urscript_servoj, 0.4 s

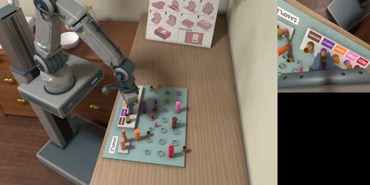R joints 9 22 14 121 -8 38 -45, 479 17 69, 1 0 -100, -82 58 -1, 14. Torso joints 514. Camera 927 -548 912, -39 57 -72, 86 51 -6
servoj([0.1620, 0.3819, 0.2365, 2.1055, -0.1438, 0.6631, -0.7858])
rq_move(222)
set_torso([0.514])

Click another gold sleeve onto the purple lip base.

servoj([0.1633, 0.3718, 0.2386, 2.1033, -0.1404, 0.6794, -0.7889])
rq_move(255)
